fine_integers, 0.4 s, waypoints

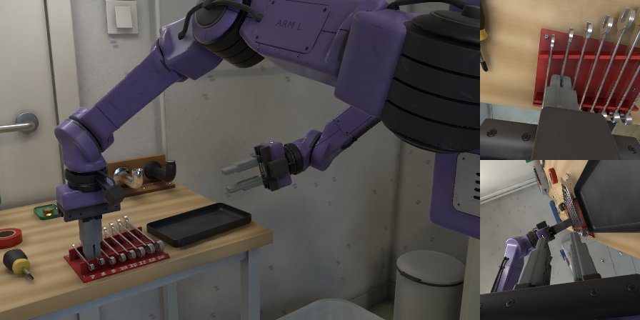R 632 91 107, 26 94 -22, -19 -17 -97, 28. L 633 391 32, 9 0 -100, 0 -100 0, 2. Camera -160 621 391, 79 -56 -25, -57 -82 -1
63178,9100,10713,-17564,3629,-1019,2836,63309,39053,3188,-31375,-29,-1356,200

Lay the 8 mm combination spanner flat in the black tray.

63152,9066,10759,-17563,3627,-1021,2837,63206,36248,6746,-31656,1476,-1193,37
